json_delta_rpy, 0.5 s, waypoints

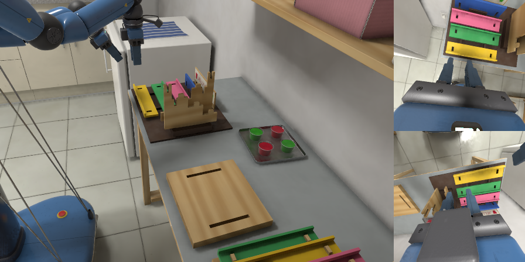R 497 167 263, 1 0 -100, -15 99 0, 32. L 422 326 209, 54 9 -84, 16 -99 0, 30. Base. Camera 502 -920 738, 17 78 -60, 98 -18 5

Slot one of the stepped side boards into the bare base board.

{"right": {"position": {"x": 0.5, "y": -0.6, "z": -0.7}}, "left": {"position": {"x": 1.1, "y": -0.2, "z": -0.2}}, "base": {"forward": 39.9, "left": -12.6, "turn_left": 0.0}}
